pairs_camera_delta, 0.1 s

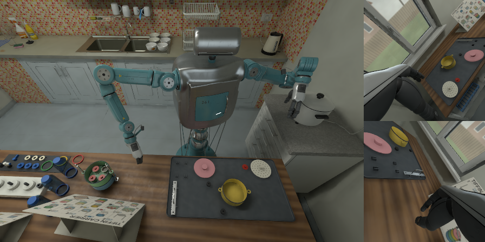R -253 230 963, -9 68 72, 47 67 -57, 7, tips 15 31 124, 16 63 125, 6 43 74. L 555 -65 850, 1 67 74, 24 -72 65, 96, tips 15 12 123, 21 -106 124, 4 -106 125. Base. Camera 991, 0 -67 -74

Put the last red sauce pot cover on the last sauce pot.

R: position x=+55 y=+4 z=+5 rotation rx=+0.2 ry=-2.0 rz=-3.2 grip=-1 thumb thumb_x=-1 thumb_y=+0 thumb_z=+0 index index_x=-1 index_y=+0 index_z=+0 middle middle_x=+0 middle_y=+0 middle_z=+0 | L: position x=+0 y=+0 z=+0 | base forward=+0 left=+0 turn_left=+0.0
